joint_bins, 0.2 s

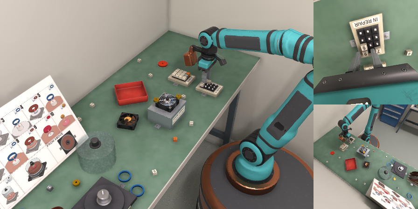R joints 7 -22 131 0 71 -16, 410 -39 845, 0 1 -100, -16 99 1, 30. Base. Camera -305 1113 1817, 51 -57 -65, -75 -67 -1

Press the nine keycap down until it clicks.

131 128 126 128 131 125 69 128 128 128
